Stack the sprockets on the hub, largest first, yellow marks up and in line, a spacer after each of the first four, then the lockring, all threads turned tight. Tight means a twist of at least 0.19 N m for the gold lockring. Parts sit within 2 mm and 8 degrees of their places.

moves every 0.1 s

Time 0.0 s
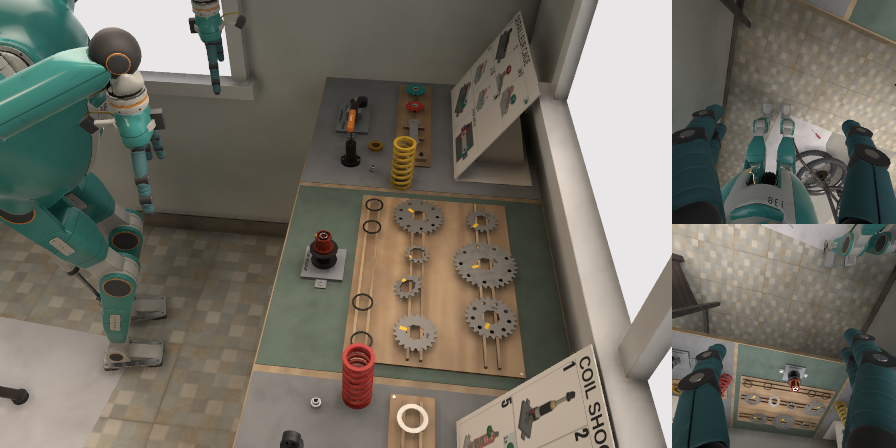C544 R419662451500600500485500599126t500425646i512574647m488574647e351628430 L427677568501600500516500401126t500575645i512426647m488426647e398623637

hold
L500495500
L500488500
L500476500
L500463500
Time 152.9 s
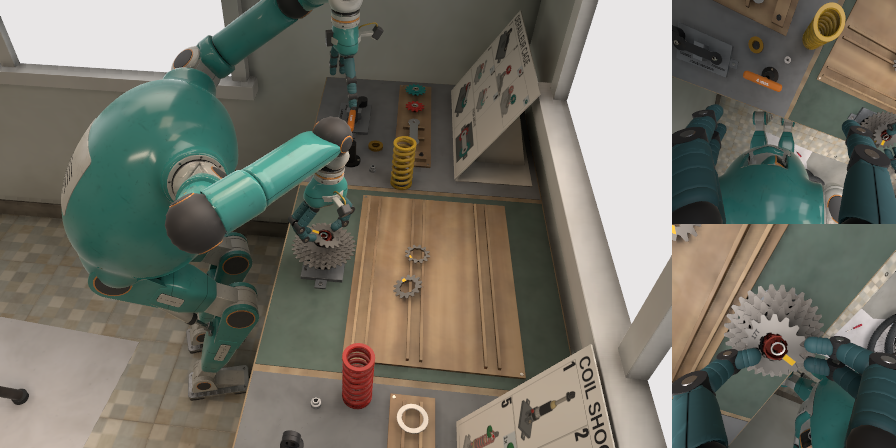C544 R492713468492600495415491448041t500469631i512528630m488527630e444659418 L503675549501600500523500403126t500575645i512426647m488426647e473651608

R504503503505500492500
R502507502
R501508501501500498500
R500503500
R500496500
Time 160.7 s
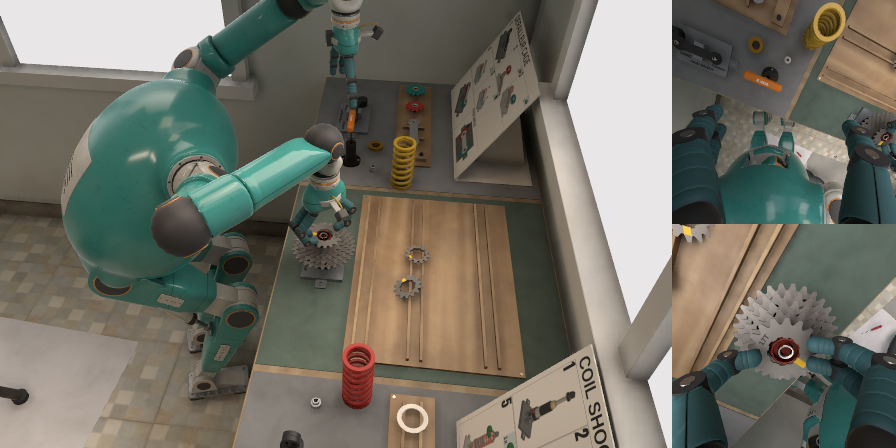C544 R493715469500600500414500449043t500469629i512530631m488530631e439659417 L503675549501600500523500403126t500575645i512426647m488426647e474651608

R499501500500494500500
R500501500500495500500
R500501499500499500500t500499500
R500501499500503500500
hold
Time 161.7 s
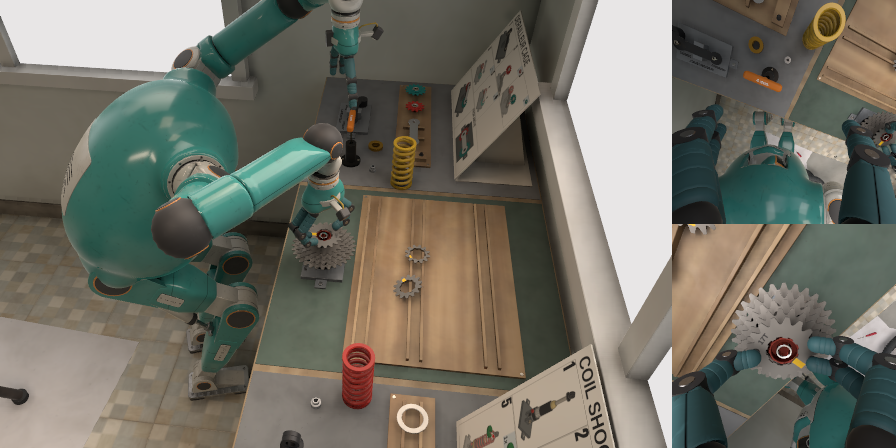C544 R492715469500600500418500443045t500469629i512531631m488530631e439659417 L503675549501600500523500403126t500575645i512426647m488426647e474651608

R499501499500501500500
R499501499500496500500
R500501499
Ri500500501
hold
R500501500t500501501
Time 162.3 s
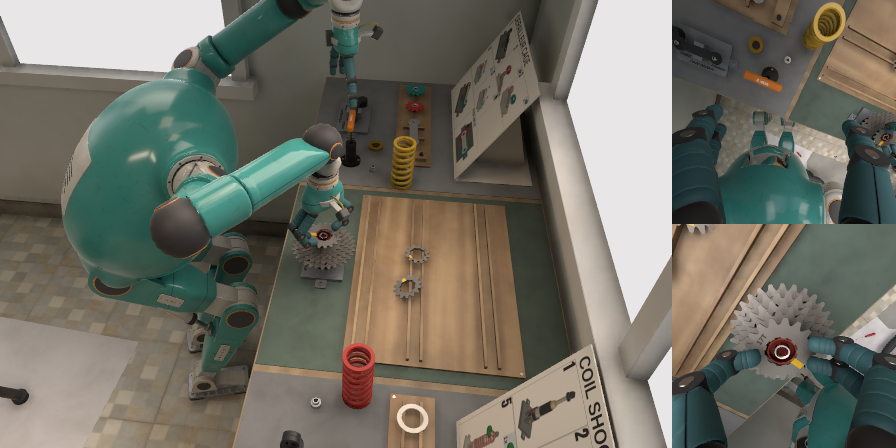C544 R492715468500600500419500442045t500469629i512531631m488530631e439659417 L503675549501600500523500403126t500575645i512426647m488426647e474651608

R499501500500502500500
R499501501i500499500m500499500
R500501500501502500500
R500501499501503500500
hold
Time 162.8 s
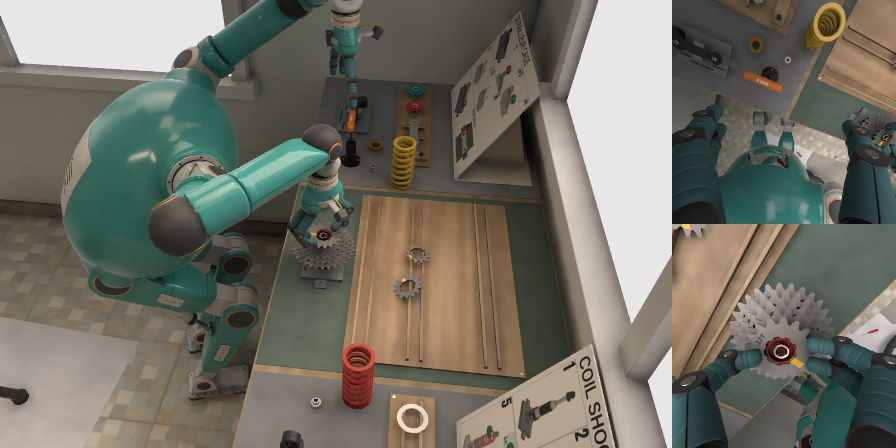C544 R492715468500600500416500446043t500470630i512529630m488530630e438659417 L503675549501600500523500403126t500575645i512426647m488426647e474651608

R501501499t500499500
R500501499500499500500i500501501
R500501500500498500500
R499501501500497500500m500501501
R499501501500497500500
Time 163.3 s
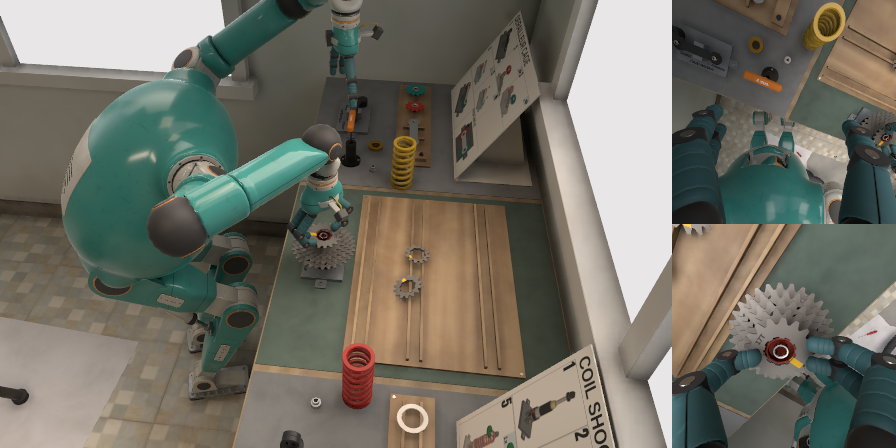C544 R492715468500600500418500443043t500469630i512529631m488530631e438659417 L503675549501600500523500403126t500575645i512426647m488426647e474651608

Rm500501500
R500501499
R501501499500501500500t500500499i500501501
R501501498500502500500
R500501499
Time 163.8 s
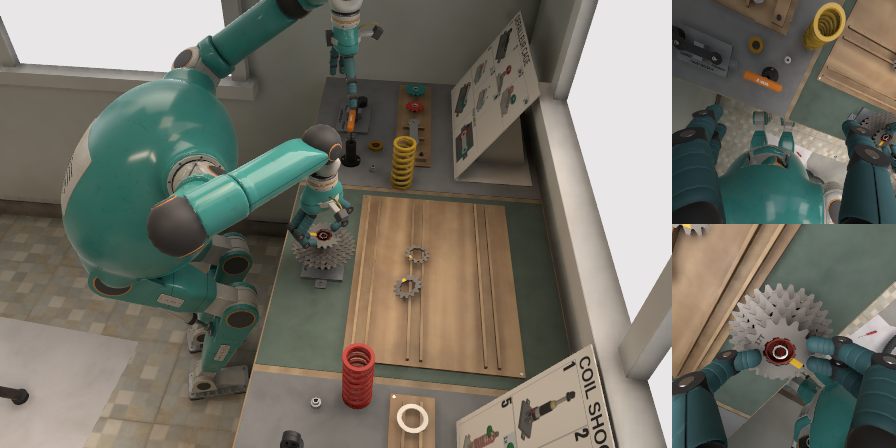C544 R492715468500600500417500444044t500469629i512530631m488530630e438659417 L503675549501600500523500403126t500575645i512426647m488426647e473651608

R500501500i500502500
hold
hold
Rt500499501
R500500500i500501501
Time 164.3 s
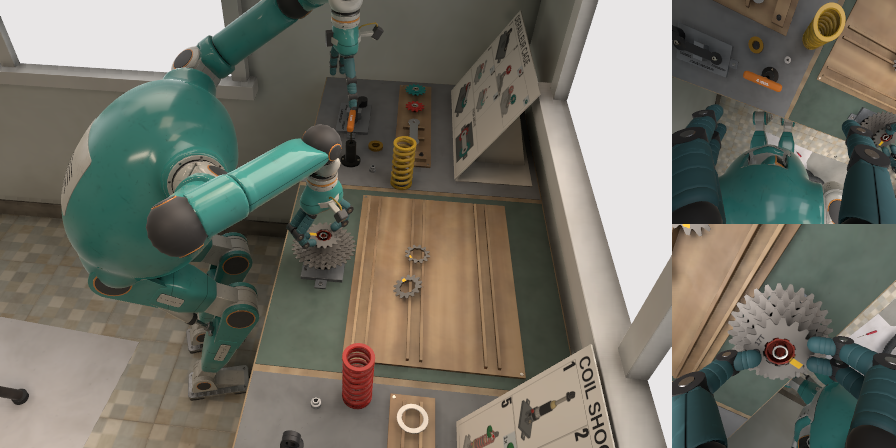C544 R492715468500600500417500444045t500469629i512530630m488530630e438659417 L503675549501600500523500403126t500575645i512426647m488426647e474651608

R500499500
R502499501t500500501m500500501
R505499502t500501500
R505500503i500499500
R503502502
